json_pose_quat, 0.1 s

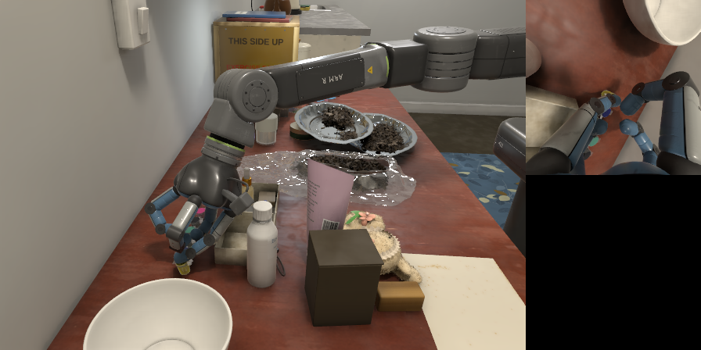R 742 339 30, 32 39 -86, 94 -24 24, 2, tips 0 5 143, 23 0 108, 0 23 108, -23 0 108. Camera 594 784 397, 7 -89 -45, -100 -8 1
{"arm": {"position": [0.742, 0.339, 0.030], "rotation": [0.051, -0.744, -0.614, -0.259], "gripper": 0.002, "thumb": [0.000, 0.005, 0.143], "index": [0.023, 0.000, 0.108], "middle": [0.000, 0.023, 0.108], "ring": [-0.023, 0.000, 0.108]}}

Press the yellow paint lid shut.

{"arm": {"position": [0.741, 0.338, 0.029], "rotation": [0.051, -0.745, -0.614, -0.256], "gripper": 0.012, "thumb": [0.000, -0.005, 0.149]}}
